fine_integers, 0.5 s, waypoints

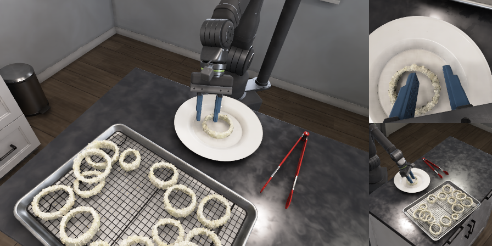R 288 314 66, 17 45 -88, 93 -36 0, 38. Camera 544 736 559, -28 -62 -73, -94 33 8
28762,31375,6619,-23083,-15773,-5935,3763

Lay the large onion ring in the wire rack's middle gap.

28161,29388,2992,-23042,-15909,-5843,3163
